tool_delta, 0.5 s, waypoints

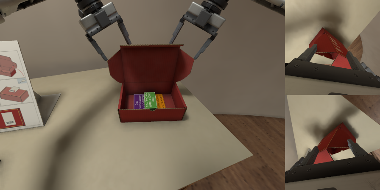R 155 150 426, -40 92 -1, 81 35 -48, 95. L -94 150 418, 39 92 2, 77 -34 54, 96. Base. Head -10 42. Camera 377, 0 67 74, 100 0 0

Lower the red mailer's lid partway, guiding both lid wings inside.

R467479525490506517500 L466522525509506483500 B500500500
